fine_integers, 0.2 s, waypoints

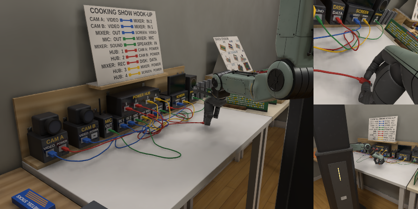R 35 -449 22, 13 -7 -99, -50 -87 0, 0, tips 21 42 129, 24 68 132, 8 54 76, -13 52 68. Base. Camera 624 500 426, -33 -90 -27, -94 35 -1
3514,-44887,2183,29906,-7947,2214,0,2100,4228,12910,2444,6836,13212,791,5417,7558,-1337,5221,6754,0,0,0

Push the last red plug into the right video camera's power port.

1749,-43727,2188,29802,-8555,1804,0,2545,6722,11383,2993,4359,11476,794,5419,7549,-1336,5230,6757,12,1,5
